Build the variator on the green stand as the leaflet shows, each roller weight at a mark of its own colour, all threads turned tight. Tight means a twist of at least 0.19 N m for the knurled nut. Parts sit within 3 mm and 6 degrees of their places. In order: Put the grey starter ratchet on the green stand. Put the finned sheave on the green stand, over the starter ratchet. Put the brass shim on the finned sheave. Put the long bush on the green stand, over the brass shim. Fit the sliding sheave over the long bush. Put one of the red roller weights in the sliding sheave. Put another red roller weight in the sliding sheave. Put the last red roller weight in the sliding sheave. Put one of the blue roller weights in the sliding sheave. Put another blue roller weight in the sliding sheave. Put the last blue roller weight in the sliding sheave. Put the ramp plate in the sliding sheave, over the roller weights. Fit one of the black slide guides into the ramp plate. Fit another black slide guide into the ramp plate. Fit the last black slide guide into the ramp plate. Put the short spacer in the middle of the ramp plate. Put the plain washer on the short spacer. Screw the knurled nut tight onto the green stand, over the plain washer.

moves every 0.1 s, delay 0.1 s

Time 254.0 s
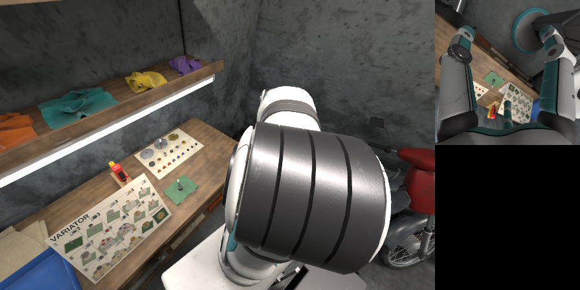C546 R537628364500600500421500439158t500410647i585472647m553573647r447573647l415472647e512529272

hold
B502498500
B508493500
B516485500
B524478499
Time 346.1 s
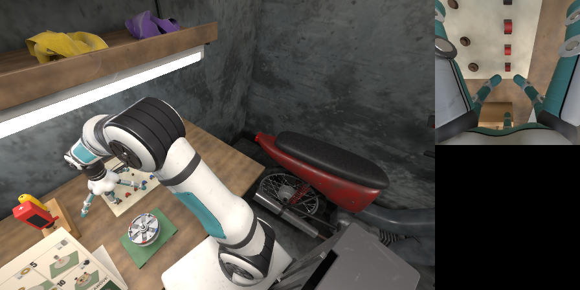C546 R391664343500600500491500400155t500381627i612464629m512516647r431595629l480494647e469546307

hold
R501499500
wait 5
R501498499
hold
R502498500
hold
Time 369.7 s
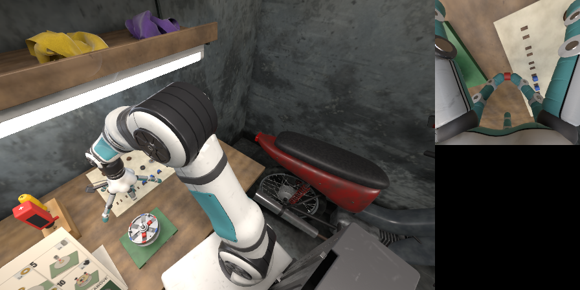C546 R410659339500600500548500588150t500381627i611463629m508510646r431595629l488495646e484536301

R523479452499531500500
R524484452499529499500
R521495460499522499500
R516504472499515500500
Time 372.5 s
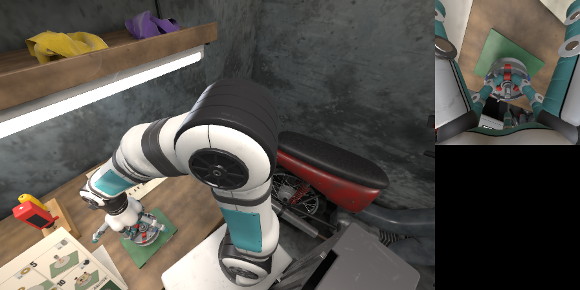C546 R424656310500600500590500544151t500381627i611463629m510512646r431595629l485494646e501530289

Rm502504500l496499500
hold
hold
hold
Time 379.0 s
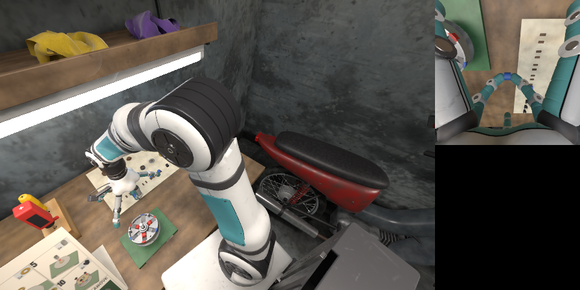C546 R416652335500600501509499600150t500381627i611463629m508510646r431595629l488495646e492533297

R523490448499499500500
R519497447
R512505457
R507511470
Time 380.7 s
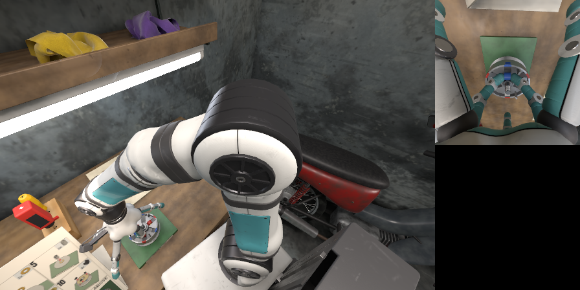C546 R427655303500600500507500600150t500381627i611463629m508510646r431595629l488495646e505529287

R501504500
hold
hold
hold
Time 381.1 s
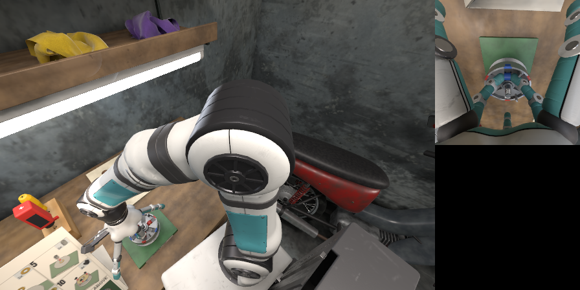C546 R427657303500600500507500600150t500381627i611463629m508510646r431595629l488495646e504529288

Rm502503500l496499500
hold
hold
Rm502503500l496499500
Rm503503500l496498500
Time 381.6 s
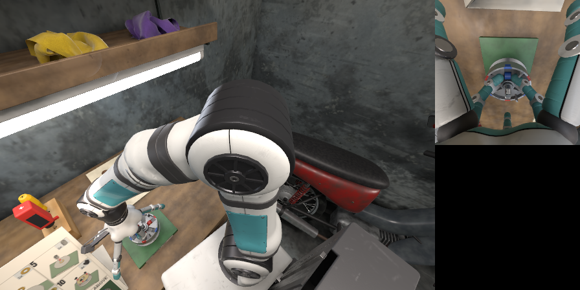C546 R427657303500600500507500600152t500381627i611463629m510512646r431595629l485494646e504529288

Rm503503500
Rm502503501l495498501
Rl494499502
Rm501503502l494500503
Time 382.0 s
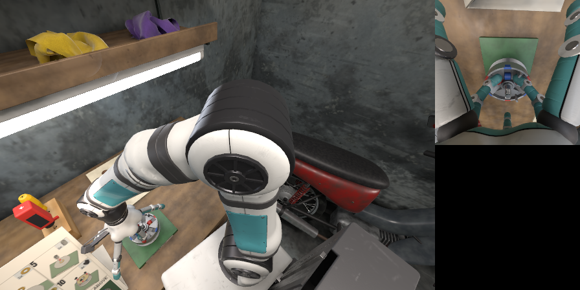C546 R427657303500600500507500600154t500381627i611463629m512514646r431595629l482492646e504529288

Rm500503502l496501502
Rl499503501
Rm499503502l501503501
R501499501l502504500
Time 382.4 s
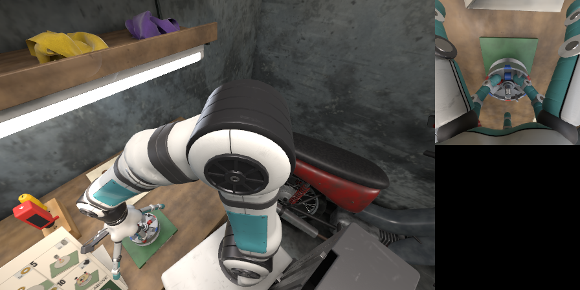C546 R427656303500600500507500600154t500381627i611463629m512515647r431595629l481493647e504529288

R501493501m499503501l503504500
R501485503m499503500l503504499
R501476511m500501499l501500499
R499474523l499498500
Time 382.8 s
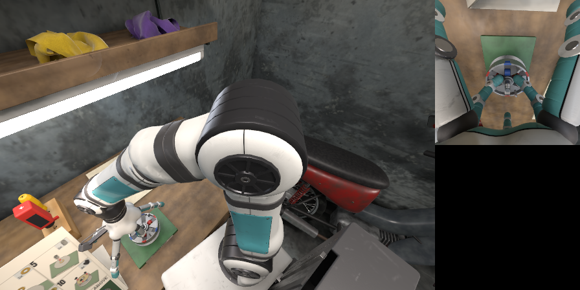C546 R427652304500600500507500600155t500381627i611463629m511517648r431595629l484497647e506529287

R497482538500501500500m501499499l497497500
R494492550
R492501555501501500500
R490506555501501500500
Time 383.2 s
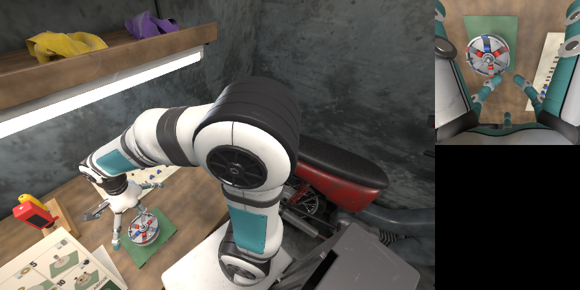C546 R424645322500600500508500600155t500381627i611463629m511516646r431595629l482494647e506529289

R490510554501502500500
R490514553
R492517553501501500500
R493518553501501500500
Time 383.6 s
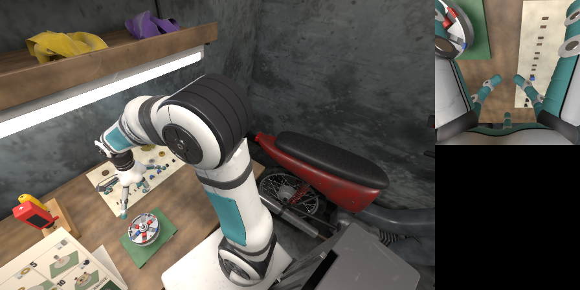C546 R420651346500600500510500600155t500381627i611463629m512516646r431595629l481494647e494532299

R494518552501501501500
R496519549501502501500
R497520538
R498520525
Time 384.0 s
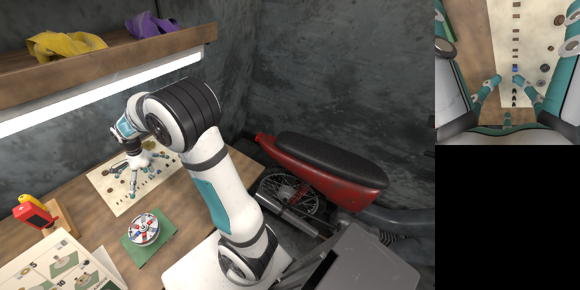C546 R417659368500600499512501599155t500381627i611463629m512516646r431595629l481494647e483539312

R499512512
R501503503
hold
hold
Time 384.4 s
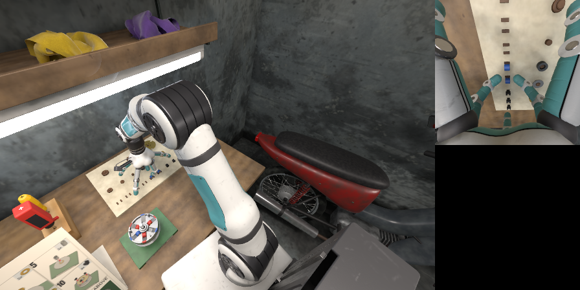C546 R417664373500600500512500599155t500381627i611463629m512516646r431595629l481494647e480543317

hold
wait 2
R501509499
R501518499
R501519499
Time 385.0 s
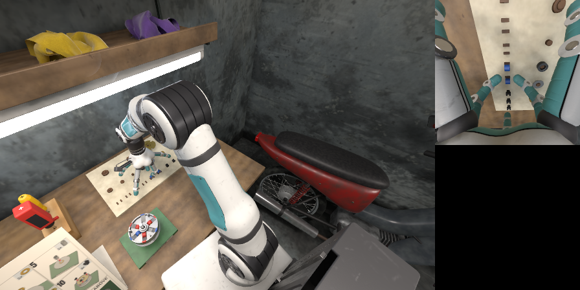C546 R417665373500600500512500599155t500381627i611463629m512516646r431595629l481494647e479544318

R501515500500499500500
R501508500
hold
hold
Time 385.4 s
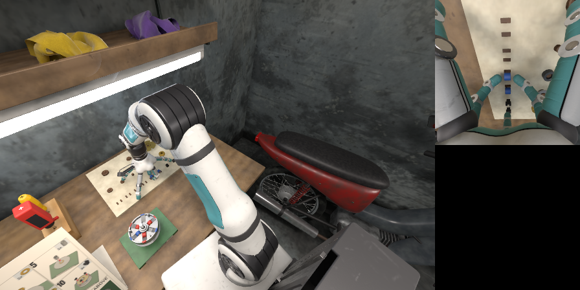C546 R417672373500600500511500599155t500381627i611463629m512516646r431595629l481494647e477546320

hold
hold
Rm498496500l504501500
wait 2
Rm497496499l505502499
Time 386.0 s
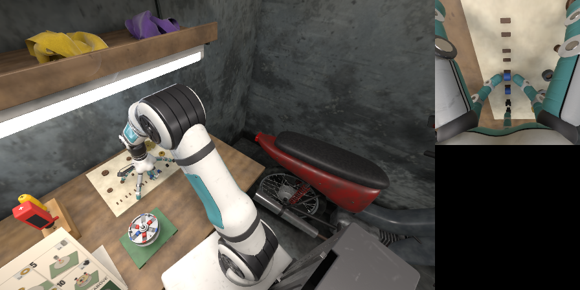C546 R417672373500600500511500599153t500381627i611463629m511514647r431595629l483494647e476546320

Rm496495498l506502498
Rm496495498l506502498
Rm496495498l506502497
Rm495495497l506503497
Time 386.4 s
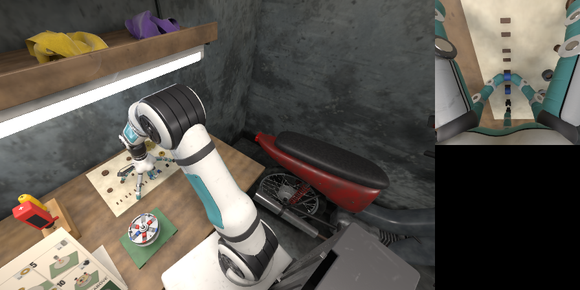C546 R417672373500600500511500599150t500381627i611463629m508511646r431595629l487495646e476546320

hold
hold
R502491499
R503482496500498500500
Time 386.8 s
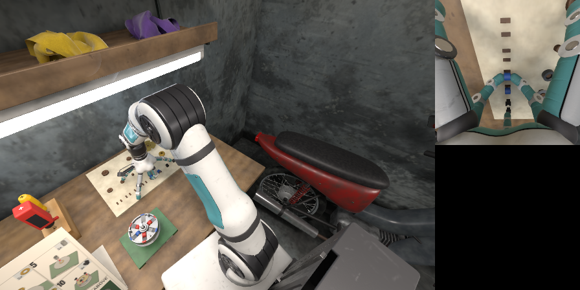C546 R417672373500600500511500599150t500381627i611463629m508510646r431595629l488495646e477546320

R507477484500486500500
R511475472500472500500
R514475463500462500500
R515476457499457500500
